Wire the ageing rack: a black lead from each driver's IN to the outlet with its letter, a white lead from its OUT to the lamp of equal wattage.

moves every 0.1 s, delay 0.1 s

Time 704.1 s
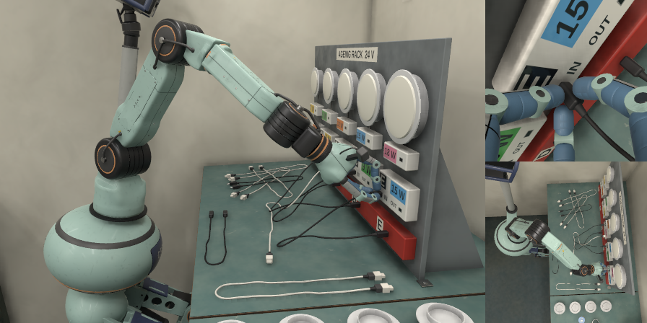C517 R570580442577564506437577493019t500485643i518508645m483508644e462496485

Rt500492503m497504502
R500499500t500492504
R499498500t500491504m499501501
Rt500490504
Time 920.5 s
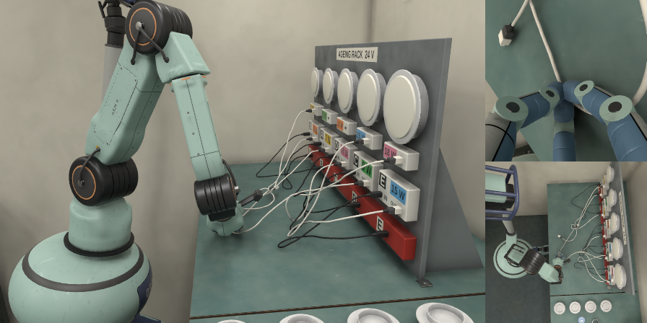C517 R488612468506566575496575434000t500492650i506500649m494501648e459490446

hold
hold
hold
hold
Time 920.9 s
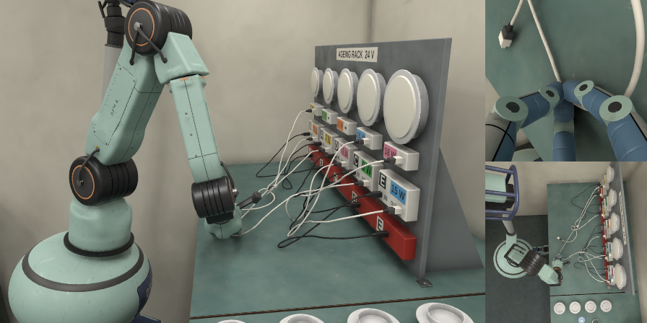C517 R487612466505566575496575434000t500492650i506500649m494501648e459490445

hold
hold
hold
hold
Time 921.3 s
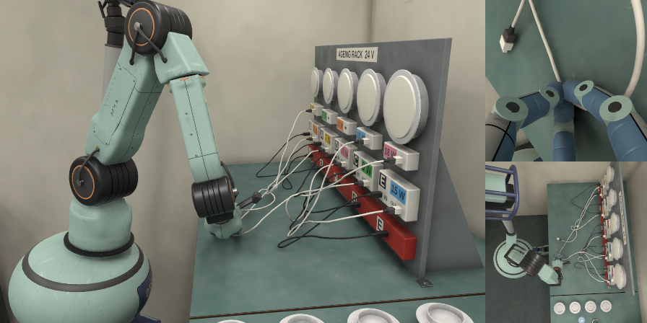C517 R487612466505566575496575434000t500492650i506500649m494501648e459490445

hold
hold
hold
hold
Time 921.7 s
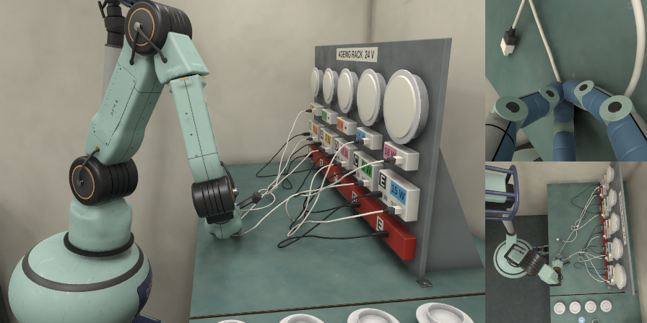C517 R487612466505566575496575434000t500492650i506500649m494501648e459490445

hold
hold
hold
hold
